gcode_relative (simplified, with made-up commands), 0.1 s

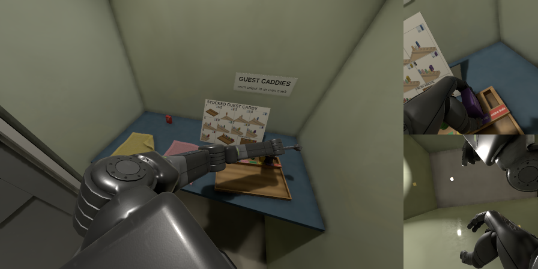R 243 -262 442, 83 -10 55, -52 23 82, 50, tips 15 14 124, 24 79 125, 6 80 125, -10 40 66, -22 39 59. L 668 161 55, 13 -18 -97, -77 -63 1, 45, tips 15 -11 125, 23 -72 126, 7 -71 126, -10 -43 56, -22 -41 51. Base. Head 48 43. Camera 46 61 689, 49 55 -68, 74 -67 0

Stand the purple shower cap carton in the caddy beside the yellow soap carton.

T2 G91 G1 X0.2 Y0.2 Z3.1 A0.0 B0.0 C0.0 S50.6
